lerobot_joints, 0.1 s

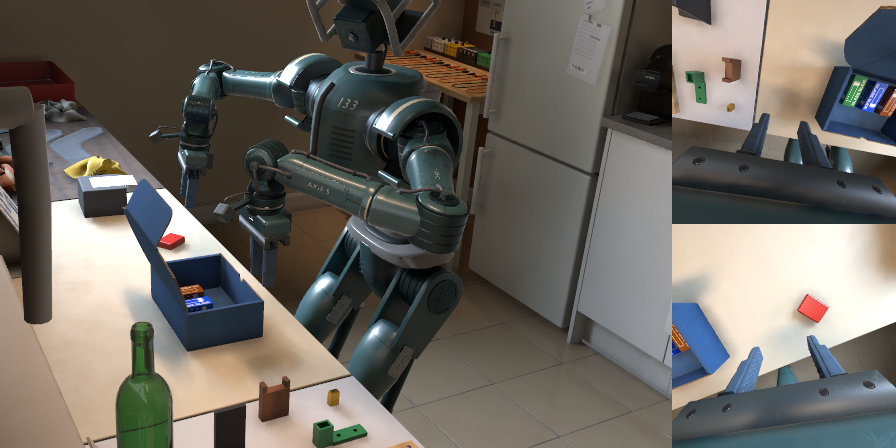R joints 75 69 -80 134 -104 90 -104, 346 -254 911, 11 -3 -99, -20 -98 1, 63. L joints 78 63 -71 118 89 -100 53, 396 271 962, 0 0 -100, -1 -100 0, 40. Torso joints 372. Base. Camera 954 1457 1602, -47 -80 -38, -87 48 6
{"right_j1.pos": 74.9, "right_j2.pos": 68.7, "right_j3.pos": -80.2, "right_j4.pos": 134.2, "right_j5.pos": -103.7, "right_j6.pos": 89.6, "right_j7.pos": -103.7, "right_grip.pos": 57, "left_j1.pos": 77.8, "left_j2.pos": 63.3, "left_j3.pos": -71.0, "left_j4.pos": 118.0, "left_j5.pos": 88.7, "left_j6.pos": -99.5, "left_j7.pos": 53.0, "left_grip.pos": 36, "t1.pos": 372.0, "forward.pos": 0.0, "left.pos": 0.0, "turn_left.pos": 0.0}

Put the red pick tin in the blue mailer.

{"right_j1.pos": 73.7, "right_j2.pos": 73.4, "right_j3.pos": -79.3, "right_j4.pos": 130.2, "right_j5.pos": -101.5, "right_j6.pos": 88.4, "right_j7.pos": -100.2, "right_grip.pos": 87, "left_j1.pos": 77.8, "left_j2.pos": 63.3, "left_j3.pos": -71.0, "left_j4.pos": 118.0, "left_j5.pos": 88.7, "left_j6.pos": -99.5, "left_j7.pos": 53.1, "left_grip.pos": 36, "t1.pos": 372.0, "forward.pos": 0.0, "left.pos": 0.0, "turn_left.pos": 0.0}
